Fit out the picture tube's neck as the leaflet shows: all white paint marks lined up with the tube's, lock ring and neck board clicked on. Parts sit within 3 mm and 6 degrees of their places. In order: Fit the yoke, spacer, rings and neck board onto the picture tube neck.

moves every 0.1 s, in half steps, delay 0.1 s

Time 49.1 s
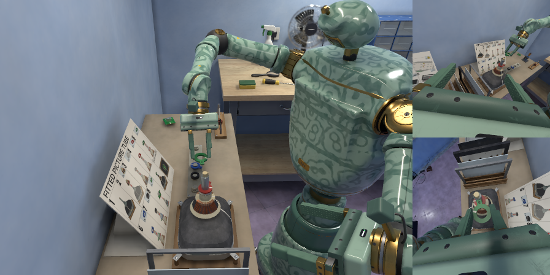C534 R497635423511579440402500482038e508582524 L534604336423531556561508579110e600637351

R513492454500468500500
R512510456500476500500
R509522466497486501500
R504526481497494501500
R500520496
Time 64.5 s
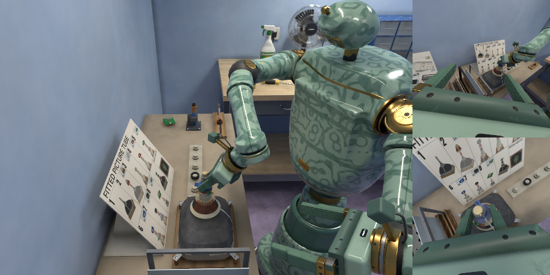C534 R497653415443579523537500593038e528590472 L534604336423531556561508579110e600637351

R501502503
hold
hold
R501502503500500500515
hold
hold
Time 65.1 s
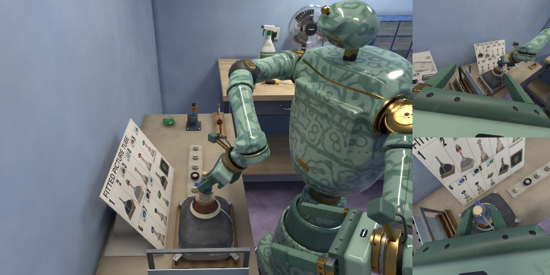C534 R497653415443579523537500593052e527590472 L534604335423531556561508579110e600637351

R500498500
hold
hold
hold
R507486500
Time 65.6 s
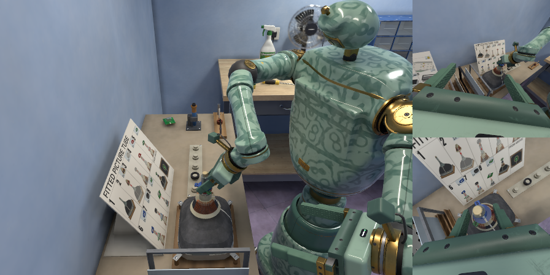C534 R497653415443579523537500593053e528590472 L534604336423531556561508579110e600637351

R515470498
R524444498
R530424504500494500500
R527412521500482500500
R518414539501472503500
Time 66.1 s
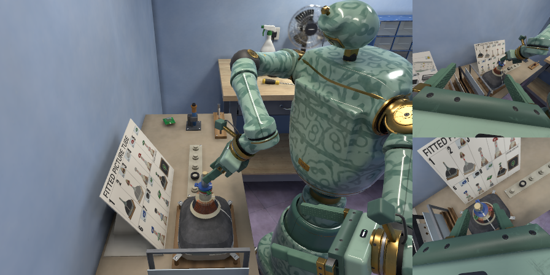C534 R503638416441579519531500595053e528578476 L534604335423531557561508579110e600637351

R506428560501466503500
R496446577502464501500
R485468587503464502500
R478486592502464504500
R472506593501464503500
